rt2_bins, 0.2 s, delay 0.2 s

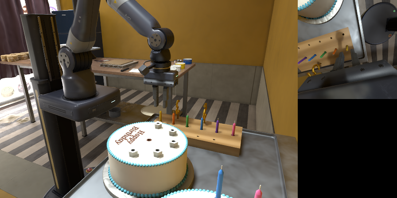R 483 11 104, 0 -1 -100, -99 -13 1, 23. Base. Camera 825 -585 378, -52 78 -35, 84 54 -2

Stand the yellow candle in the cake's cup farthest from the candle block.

0 128 128 123 128 128 128 202 128 128 128
